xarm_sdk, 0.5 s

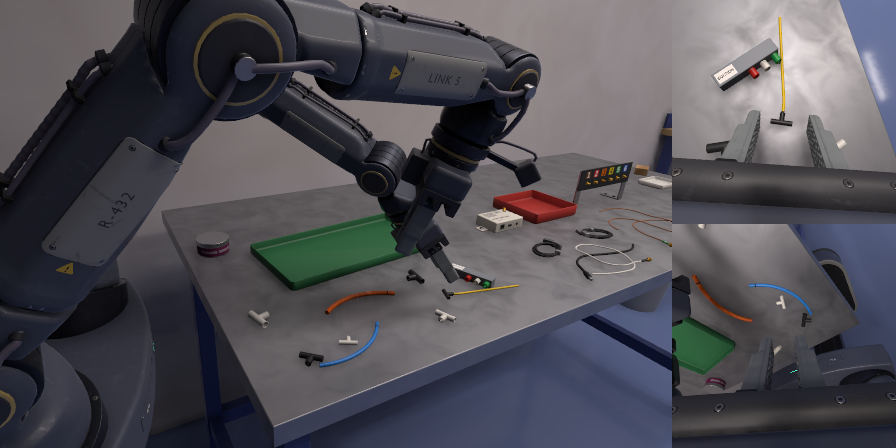R 520 -113 188, -29 21 -93, -45 -89 -6, 20. L 673 12 61, 57 -9 -82, -16 -99 0, 46. Camera 255 -583 427, 31 87 -38, 95 -32 3
right.set_servo_cartesian([520.3, -112.8, 187.6, -176.3, 20.8, -25.5])
right.set_gripper_position(157)
left.set_servo_cartesian([673.0, 11.5, 60.5, -179.9, -35.1, -9.1])
left.set_gripper_position(355)

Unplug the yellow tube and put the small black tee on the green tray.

right.set_servo_cartesian([520.4, -112.9, 187.6, -176.3, 20.8, -25.5])
left.set_servo_cartesian([681.3, 12.0, 32.0, -180.3, -35.1, -11.6])
